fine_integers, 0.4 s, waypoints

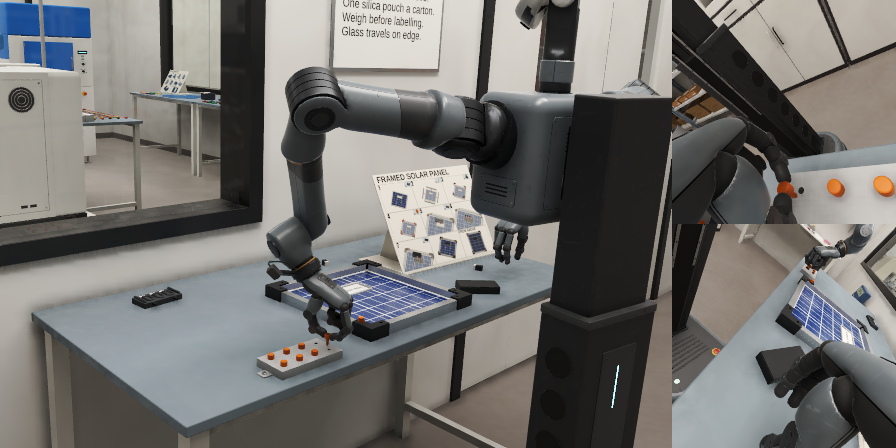R 393 -323 76, 0 0 -100, -9 100 0, 39, tips 17 19 124, 26 75 125, 6 74 125, -13 40 66. L 233 388 39, 0 0 -100, 76 64 0, 2, tips 16 -31 107, 25 -56 109, 6 -44 66, -13 -41 58. Base. Camera -882 1161 620, 80 -55 -24, -56 -83 4
39264,-32317,7577,-1418,31363,-37,3923,1723,1874,12390,2604,7459,12529,560,7434,12468,-1309,4004,6643,23333,38761,3852,13233,28450,31,196,1635,-3137,10682,2471,-5553,10871,560,-4413,6571,-1337,-4110,5792,0,0,0

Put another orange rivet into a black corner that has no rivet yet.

39359,-32228,7520,-1425,31416,-30,3930,1690,1795,12389,2591,7466,12526,560,7439,12464,-1324,4003,6654,30807,37300,4852,9612,29870,69,54,1758,-3656,10493,2374,-4978,10549,560,-4514,6318,-1342,-4249,5606,-1,0,-4
